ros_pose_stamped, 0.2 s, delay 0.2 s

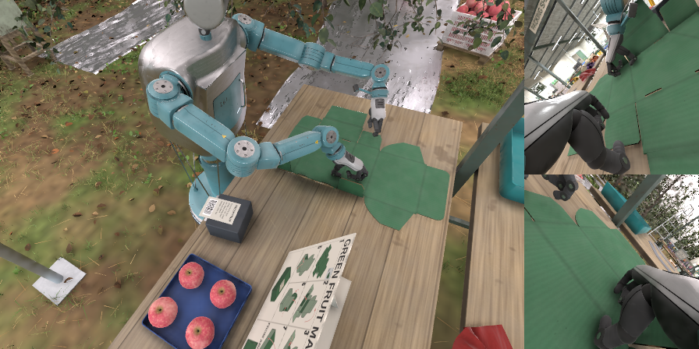R 659 -52 -1, 1 -5 -100, 99 16 0, 30, tips 15 16 107, 16 77 107, 6 44 74. L 685 201 22, 7 -16 -98, -38 91 -18, 31, tips 16 -15 108, 16 -78 108, 6 -44 74. Base. Camera 698 -720 810, -32 54 -78, 89 44 -6
right_pose: {position: {x: 0.6593, y: -0.0521, z: -0.0007}, orientation: {x: 0.649, y: 0.761, z: -0.014, w: 0.019}}
right_gripper: {position: 0.0297}
right_thumb: {thumb_x: 0.0150, thumb_y: 0.0158, thumb_z: 0.1071}
right_index: {index_x: 0.0160, index_y: 0.0772, index_z: 0.1074}
right_middle: {middle_x: 0.0061, middle_y: 0.0437, middle_z: 0.0745}
left_pose: {position: {x: 0.6853, y: 0.2007, z: 0.0220}, orientation: {x: -0.198, y: 0.976, z: -0.087, w: 0.019}}
left_gripper: {position: 0.0306}
left_thumb: {thumb_x: 0.0165, thumb_y: -0.0154, thumb_z: 0.1076}
left_index: {index_x: 0.0158, index_y: -0.0782, index_z: 0.1077}
left_middle: {middle_x: 0.0061, middle_y: -0.0438, middle_z: 0.0740}
base: {forward: 0.0000, left: 0.0000, turn_left: 0.000}

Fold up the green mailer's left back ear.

right_pose: {position: {x: 0.6584, y: -0.0539, z: -0.0149}, orientation: {x: 0.649, y: 0.761, z: -0.017, w: 0.019}}
right_gripper: {position: 0.0337}
right_thumb: {thumb_x: 0.0181, thumb_y: 0.0138, thumb_z: 0.1080}
right_index: {index_x: 0.0151, index_y: 0.0808, index_z: 0.1093}
right_middle: {middle_x: 0.0058, middle_y: 0.0432, middle_z: 0.0738}
left_pose: {position: {x: 0.6905, y: 0.1955, z: 0.0000}, orientation: {x: -0.194, y: 0.977, z: -0.087, w: 0.018}}
left_gripper: {position: 0.0308}
left_thumb: {thumb_x: 0.0164, thumb_y: -0.0155, thumb_z: 0.1076}
left_index: {index_x: 0.0160, index_y: -0.0784, index_z: 0.1077}
left_middle: {middle_x: 0.0061, middle_y: -0.0438, middle_z: 0.0741}
